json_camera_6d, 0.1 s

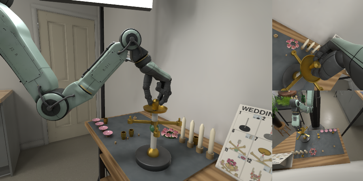R 82 42 593, -2 98 17, 94 -3 33, 24, tips 20 33 149, 31 75 151, 8 76 151, -14 51 67. Base. Camera 1277, 3 -98 -18
{"arm": {"position": [0.082, 0.042, 0.593], "rotation": [-0.333, -0.171, 0.927, 0.943, -0.035, 0.332], "gripper": 0.024, "thumb": [0.020, 0.033, 0.149], "index": [0.031, 0.075, 0.151], "middle": [0.008, 0.076, 0.151], "ring": [-0.014, 0.051, 0.067]}, "base": [0.000, 0.000, 0.000]}

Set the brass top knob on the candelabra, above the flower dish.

{"arm": {"position": [0.081, 0.043, 0.593], "rotation": [0.036, -0.171, 0.985, 0.999, 0.032, -0.031], "gripper": 0.020, "thumb": [0.019, 0.034, 0.149], "index": [0.031, 0.073, 0.150], "middle": [0.008, 0.074, 0.150], "ring": [-0.014, 0.051, 0.067]}, "base": [0.000, 0.000, 0.000]}
